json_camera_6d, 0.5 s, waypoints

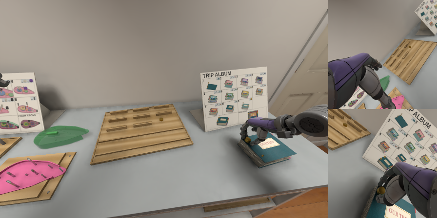R 361 129 485, 1 81 59, -21 -57 79, 23, tips 14 27 124, 24 64 125, 6 65 125, -10 41 57. L -344 -22 183, 0 80 60, -16 59 -79, 96, tips 15 12 123, 21 -106 124, 4 -106 125, -13 -107 122. Base. Head 9 36. Camera 453, 0 -80 -59
{"right": {"position": [0.361, 0.129, 0.485], "rotation": [-0.977, 0.132, -0.168, -0.213, -0.573, 0.791], "gripper": 0.023, "thumb": [0.014, 0.027, 0.124], "index": [0.024, 0.064, 0.125], "middle": [0.006, 0.065, 0.125], "ring": [-0.010, 0.041, 0.057]}, "left": {"position": [-0.344, -0.022, 0.183], "rotation": [0.986, 0.100, -0.130, -0.164, 0.587, -0.793], "gripper": 0.096, "thumb": [0.015, 0.012, 0.123], "index": [0.021, -0.106, 0.124], "middle": [0.004, -0.106, 0.125], "ring": [-0.013, -0.107, 0.122]}, "base": [0.000, 0.000, 0.000], "head": [0.165, 0.635]}

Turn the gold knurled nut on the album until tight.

{"right": {"position": [0.362, 0.127, 0.486], "rotation": [-0.393, 0.550, -0.738, -0.920, -0.228, 0.320], "gripper": 0.025, "thumb": [0.014, 0.027, 0.124], "index": [0.024, 0.066, 0.125], "middle": [0.007, 0.067, 0.125], "ring": [-0.010, 0.040, 0.065]}, "left": {"position": [-0.344, -0.022, 0.183], "rotation": [0.986, 0.101, -0.130, -0.164, 0.587, -0.793], "gripper": 0.096, "thumb": [0.015, 0.012, 0.123], "index": [0.021, -0.106, 0.124], "middle": [0.004, -0.106, 0.125], "ring": [-0.013, -0.107, 0.122]}, "base": [0.000, 0.000, 0.000], "head": [0.163, 0.635]}
